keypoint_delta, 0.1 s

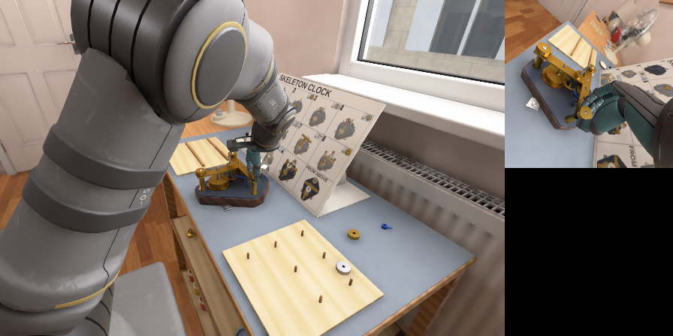R 9 338 560, 0 100 -2, -18 2 98, 18, tips 11 23 104, 20 54 105, 5 54 104. Base. Camera 428, 0 50 87, 100 -1 0

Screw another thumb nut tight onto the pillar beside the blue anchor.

R500499498486501518513500487t502509498i499496499m500496499 B500500500
